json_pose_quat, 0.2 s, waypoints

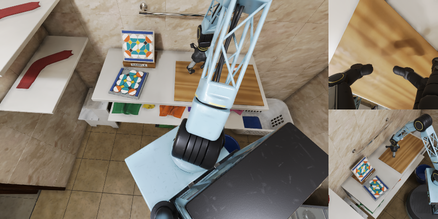R 492 -429 69, 0 -3 -100, -6 -100 3, 49, tips 0 -37 159, 30 124 157, 0 35 161, -30 122 159. Camera -5 167 854, 40 -26 -88, -55 -84 0
{"arm": {"position": [0.492, -0.429, 0.069], "rotation": [0.016, 0.999, -0.032, -0.001], "gripper": 0.049, "thumb": [0.000, -0.037, 0.159], "index": [0.030, 0.124, 0.157], "middle": [0.000, 0.035, 0.161], "ring": [-0.030, 0.122, 0.159]}}

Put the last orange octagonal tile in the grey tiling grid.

{"arm": {"position": [0.468, -0.493, 0.069], "rotation": [0.020, 0.996, -0.084, -0.004], "thumb": [0.000, -0.038, 0.159], "ring": [-0.030, 0.126, 0.155]}}
